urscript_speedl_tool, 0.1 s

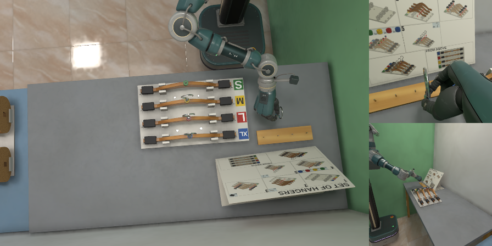R 347 1226 193, 52 81 -26, -44 -1 -90, 2, tips 15 34 124, 16 56 125, 7 45 63, -10 42 56, -22 42 51. Base. Camera 2119, 0 99 13, 100 1 0

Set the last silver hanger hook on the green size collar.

speedl(in_tool([-0.151, 0.022, -0.179, 0.00, 0.00, 0.00]), a=5)
rq_move(254)
set_thumb([0.000, 0.000, 0.000])
set_index([0.000, 0.000, 0.000])
set_middle([0.000, 0.000, 0.000])
set_ring([0.000, 0.000, 0.000])
set_little([0.000, 0.000, 0.000])
set_base([0.000, 0.000, 0.00])
